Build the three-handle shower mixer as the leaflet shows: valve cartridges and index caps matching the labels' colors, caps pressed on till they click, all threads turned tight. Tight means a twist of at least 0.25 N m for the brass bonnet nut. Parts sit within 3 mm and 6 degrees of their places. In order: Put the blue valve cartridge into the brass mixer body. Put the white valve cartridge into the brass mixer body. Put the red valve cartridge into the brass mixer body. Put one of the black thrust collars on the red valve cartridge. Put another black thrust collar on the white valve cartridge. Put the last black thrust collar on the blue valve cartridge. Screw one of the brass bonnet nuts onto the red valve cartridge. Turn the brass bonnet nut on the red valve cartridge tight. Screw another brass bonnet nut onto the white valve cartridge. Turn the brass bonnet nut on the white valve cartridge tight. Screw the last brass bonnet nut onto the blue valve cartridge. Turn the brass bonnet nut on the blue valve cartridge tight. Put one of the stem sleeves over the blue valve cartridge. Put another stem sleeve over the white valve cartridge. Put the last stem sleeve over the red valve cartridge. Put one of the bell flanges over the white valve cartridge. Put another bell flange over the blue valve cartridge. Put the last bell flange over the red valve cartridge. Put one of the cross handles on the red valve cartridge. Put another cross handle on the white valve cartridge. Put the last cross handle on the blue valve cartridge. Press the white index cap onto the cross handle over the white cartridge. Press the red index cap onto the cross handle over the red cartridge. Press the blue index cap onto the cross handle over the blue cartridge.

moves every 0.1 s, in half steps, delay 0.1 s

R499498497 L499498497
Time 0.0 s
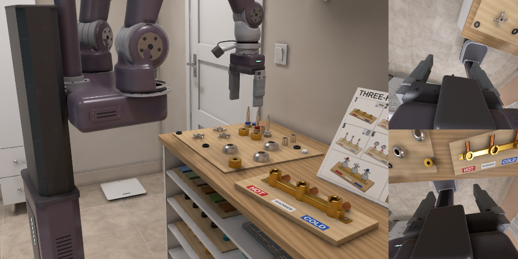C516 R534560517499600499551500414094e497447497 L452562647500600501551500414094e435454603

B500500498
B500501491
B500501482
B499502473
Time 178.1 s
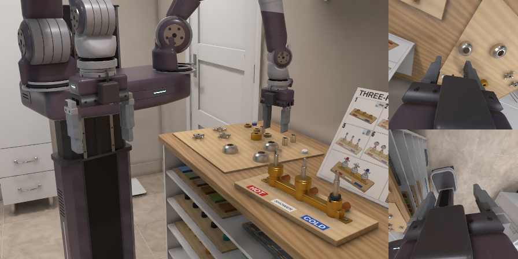C516 R455560427499600501423500436094e430448461 L565592556500600499429501570057e541468552

L489526613502464500500
L487526611502464500500
L489526613502462500500
L489526613504462500500
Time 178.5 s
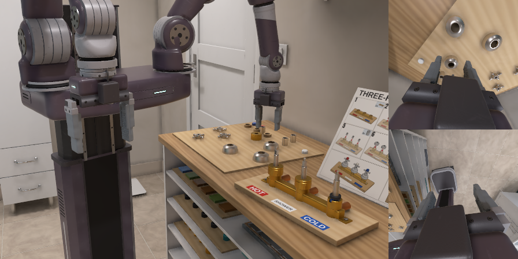C516 R455560428499600501423500436094e430448461 L563598580500600499412501548057e541474570

L489526609504464500500
L489524605502466500500
L490524599502468500500
L492520584502472500500
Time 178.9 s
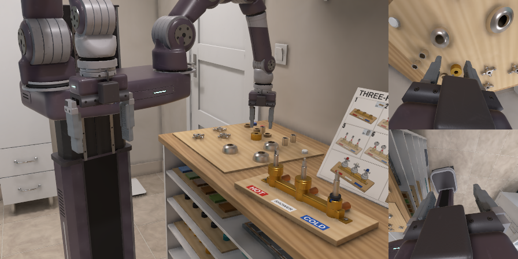C516 R455560428499600501423500436094e430448461 L561603603500600499403500524057e538482586

L491514567502478500500
L493510550504484498500
L495506534504488498500
L498504516502494500500
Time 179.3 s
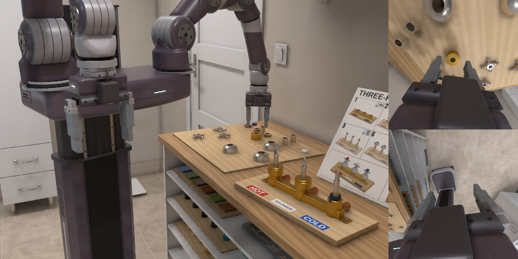C516 R455560428499600501423500436094e430448461 L560607616500600500400500510057e536487594

L499500506
hold
hold
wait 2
L498498498
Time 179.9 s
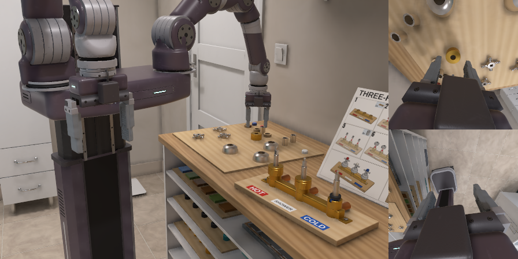C516 R455560428499600501423500436094e430448461 L560607618500600500400500508057e535488595

L498498496
hold
hold
hold
L498518500
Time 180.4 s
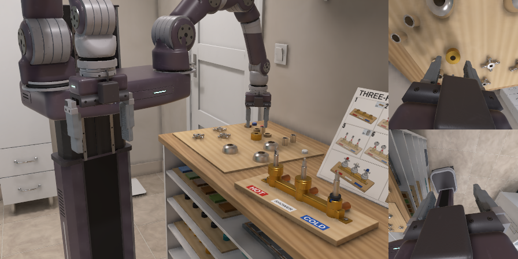C516 R455560428499600501423500436094e430448461 L560607617500600500400500508057e536488595

L498538500
L498544500
L500538500
L498528500
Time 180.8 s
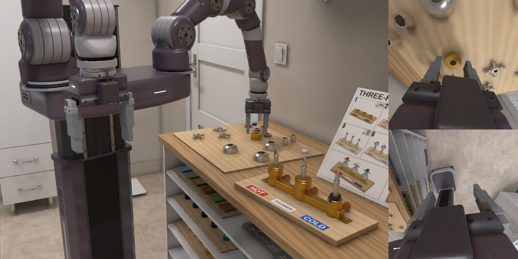C516 R455560428499600501423500436094e430448461 L560615618500600500400500508057e537494597

L498518500
L498508500
L498502498
hold
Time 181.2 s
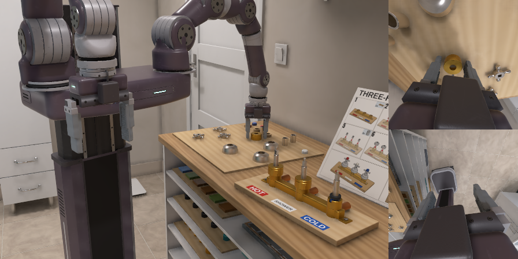C516 R455560428499600501423500436094e430448461 L560618618500600500400500508057e538498597

L498498500500500500460
L498498500500500500460
L498498500500500500460
L498498498500500500490
L498498498500500500490
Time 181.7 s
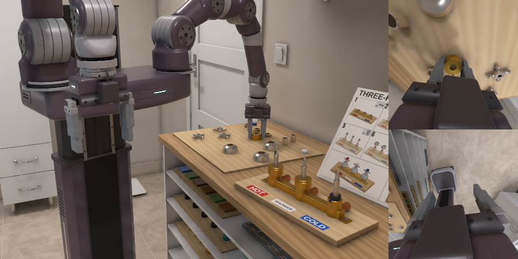C516 R455560428499600501423500436094e430448461 L560619618500600500400500508041e538498597

L498498500500500500490
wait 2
L498472500
L498444496500498500500
L502428478500488500500
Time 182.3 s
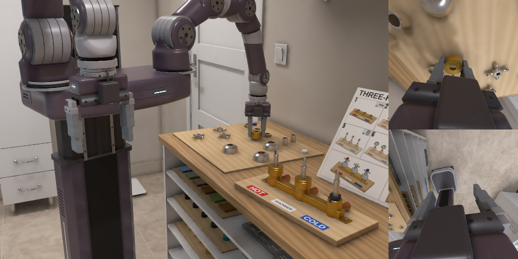C516 R455560428499600500423500436094e430448461 L560615618500600500400500508041e537497597

L504428458500478500500
L506448442500470500500
L509470433498466500500
L511482429498462502500
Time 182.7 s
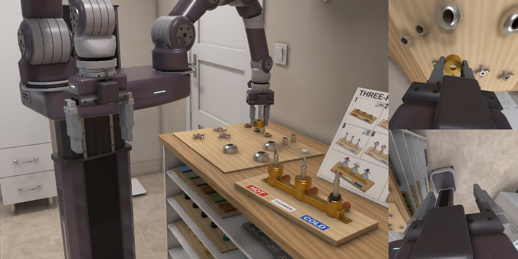C516 R455560428499600501423500436094e430448461 L561603608501600501400501490041e536484590

L509484429498462502500
L507482428500462500500
L507482428500462500500
L507482426500462500500
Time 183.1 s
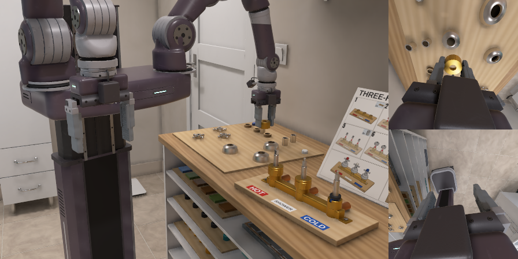C516 R455560428499600500423500436094e430448461 L564599593500600501407500463041e539479581

L509482427498462500500
L509484429498460500500
L509484429498460500500
L509482427500462500500
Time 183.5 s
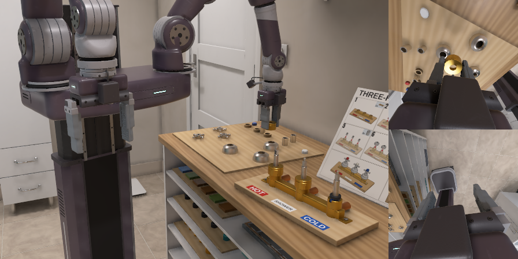C516 R455560428499600501423500436094e430448461 L566596578500600501422500438041e541475570

L509482429500462500500
L507482428498462500500
L507482428498462500500
L509484429500462500500
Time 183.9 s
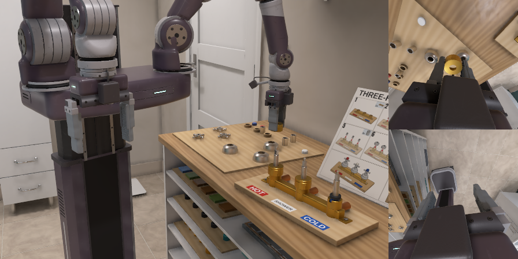C516 R455560427499600501423500436094e430448461 L568593563500600501442500419041e542472559

L509484429500460498500
L507484428498460498500
L507484426498462500500
L509484429498462500500
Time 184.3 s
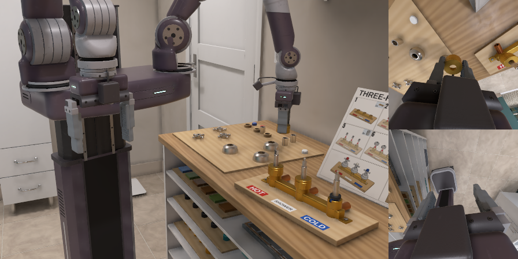C516 R455560427499600501423500436094e430448461 L570590548500600501468501405041e542469549

L509486429498462500500
L509490429498462500500
L509492427500460500500
L509492427500462500500
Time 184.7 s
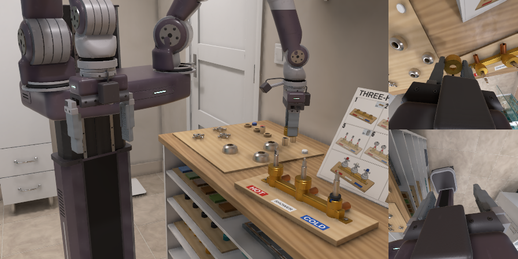C516 R455560427499600501423500436094e430448461 L573588532500600501495501400041e541469539

L509492427498462498500
L509492429498462498500
L509494429498460500500
L509494427498462500500
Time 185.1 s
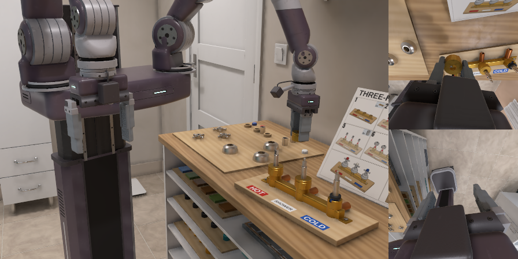C516 R455560427499600501423500436094e430448461 L575587517500600501523501403041e541470529

L510494425498462500500
L507494426500462500500
L509494429500462498500
L509494429498462498500
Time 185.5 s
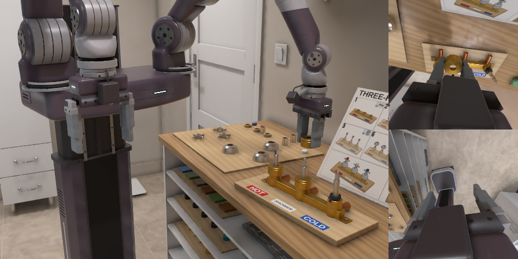C516 R455560427499600501423500436094e430448461 L577586501500600501550501413041e540473520

L509494427498462498500
L509494429498462500500
L509494429498462500500
L509494429498462498500
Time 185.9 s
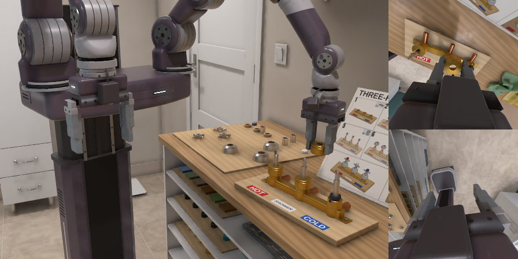C516 R455560427499600501423500436094e430448461 L579585485500600500573501431041e540477512

L509492429500462498500
L509494433500464500500
L508494439498466500500
L507496448498472498500
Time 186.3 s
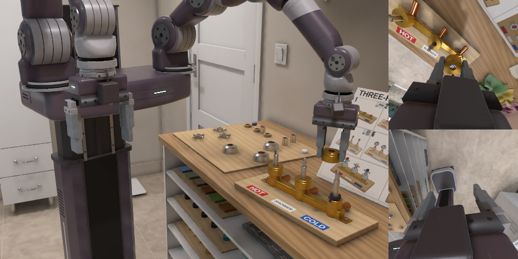C516 R455560427499600501423500436094e430448462 L581585470499600501589501454041e540483504

L506494458498478498500
L501496470500484498500
L500496482500488500500
L499498492
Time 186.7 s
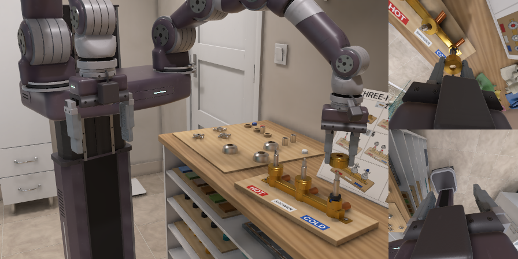C516 R455560427499600501423500436094e430448462 L583584462500600501595500468041e539487500

hold
L500496500
hold
hold
